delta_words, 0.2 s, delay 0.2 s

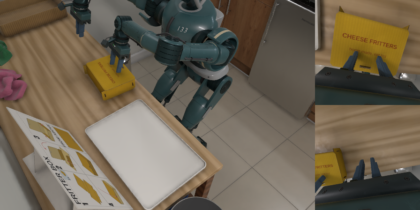R -357 798 1156, -19 98 -11, -61 -3 79, 18. L -178 858 990, -24 96 -16, -53 1 85, 55. Base. Camera 1777, 1 75 66, 100 -1 0

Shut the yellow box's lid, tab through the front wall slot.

R up 1 L right 34 up 57 near 37 tipaway 0 B500500500
